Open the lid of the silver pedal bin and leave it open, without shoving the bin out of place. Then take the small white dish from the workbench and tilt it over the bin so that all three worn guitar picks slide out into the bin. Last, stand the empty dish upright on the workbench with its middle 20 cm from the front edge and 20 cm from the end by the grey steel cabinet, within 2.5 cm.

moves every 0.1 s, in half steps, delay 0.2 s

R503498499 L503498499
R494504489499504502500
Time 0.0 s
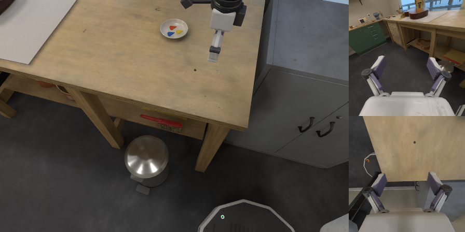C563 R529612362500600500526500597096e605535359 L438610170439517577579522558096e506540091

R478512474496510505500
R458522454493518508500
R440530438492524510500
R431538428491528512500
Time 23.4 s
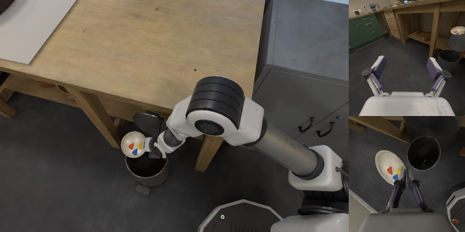C563 R473713323459586530591542505005e520591301 L438670170439517577579522558096e507600091

R513584544538488489500
R511576538538488489500
R509566533538486489500
R508560529538484489500
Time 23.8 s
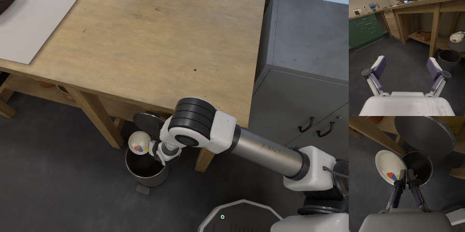C563 R475732332463579548593531520005e511612302 L438670170439517577579522558096e507600091

R505552526538484489500
R503546520538484489500
R501540515538486491500
R499534513538484491500
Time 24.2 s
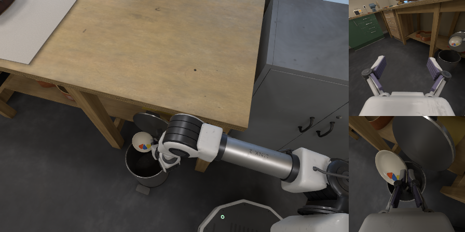C563 R476744338463568563592516536005e508629300 L438670170439517577579522558096e507600091

R499530508538484491500
R498526506540484492500
R497522501540486492500
R498518499539486494500
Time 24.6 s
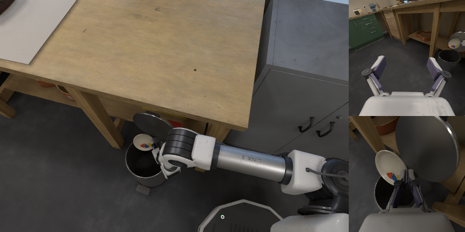C563 R475752340460553575588499548005e507645297 L438670170439517577579522558096e507600091

R497514497539486494500
R498512495539486494500
R497510490541488494500
R498508489540488496500
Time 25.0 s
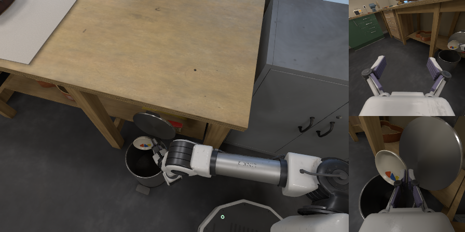C563 R475756340455534582582481553005e509659294 L438670170439517577579522558096e507600091

R499504485540490496500
R499500485539490498500
R500498483539492498500
R500498483535492498500
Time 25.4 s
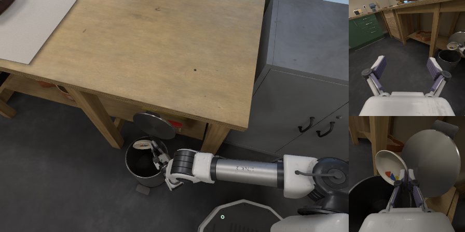C563 R474757338449510585577461551005e514675291 L438670170439517577579522557096e507600091

R501498485526494499500
R502496490519496501500
hold
R503498499
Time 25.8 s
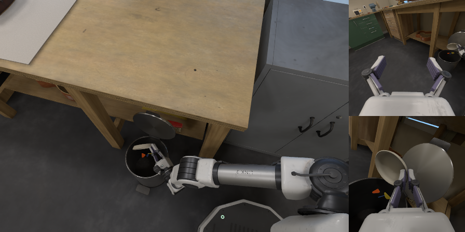C563 R473757335445493583574450545005e518684289 L438670170439517577579522557096e507600091

hold
hold
hold
hold
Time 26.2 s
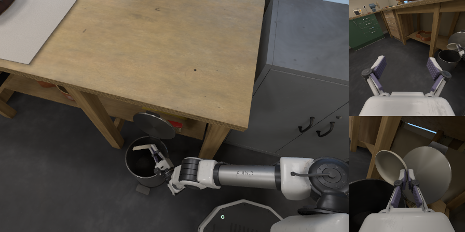C563 R474757334445490583574449544005e519685289 L438670170439517577579522558096e506600091

hold
R501498503
R500500504
hold
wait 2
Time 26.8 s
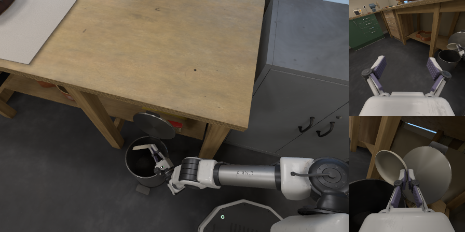C563 R474757334445490583574449543005e519685289 L438670170439517577579522558096e506600091

L502496501
R502492501e503496499 L502492501e493492506
R502482501e503486499 L502482501e493482506
R502470501e503476499 L504470501e493470506
R502460501e503464499 L504458501e495460507
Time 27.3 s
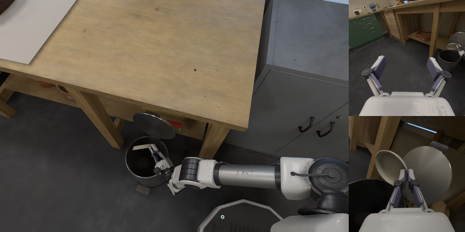C563 R474757335445490583574449544005e519685289 L438670170439517577579522558096e506600091

R502448501e498454499 L504448501e499452504
R500442500e496446500 L502442501e502450501
R500446500e498452499 L503446499e499452502
R502450501e501456498 L503450499e496452505
